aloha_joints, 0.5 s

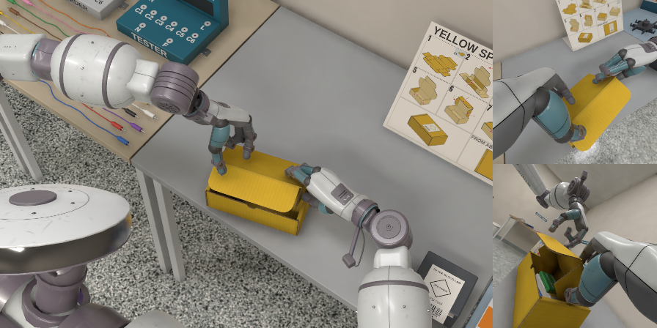R joints 56 47 -35 102 126 -50 -75, 672 -93 127, 17 70 -70, 6 70 71, 32, tips 21 23 153, 21 95 155, 9 54 91. L joints 107 51 -83 124 70 -67 74, 612 46 185, -27 -30 -91, -96 17 23, 35, tips 22 -20 153, 22 -96 155, 9 -55 93. Torso joints 450. Base. Camera -56 -478 1483, 44 32 -84, 59 -81 0
[1.869, 0.891, -1.446, 2.160, 1.230, -1.174, 1.286, 0.29, 0.022, -0.020, 0.153, 0.022, -0.096, 0.155, 0.009, -0.055, 0.093, 0.979, 0.819, -0.617, 1.782, 2.206, -0.869, -1.316, 0.27, 0.021, 0.023, 0.153, 0.021, 0.095, 0.155, 0.009, 0.054, 0.091, 0.450, 0.000, 0.000, 0.000]

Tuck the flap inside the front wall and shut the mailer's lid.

[1.838, 0.866, -1.469, 2.223, 1.025, -1.158, 1.348, 0.29, 0.022, -0.020, 0.153, 0.022, -0.097, 0.154, 0.008, -0.054, 0.093, 0.978, 0.817, -0.617, 1.780, 2.207, -0.869, -1.318, 0.25, 0.022, 0.023, 0.153, 0.021, 0.094, 0.154, 0.009, 0.054, 0.092, 0.450, 0.000, 0.000, 0.000]
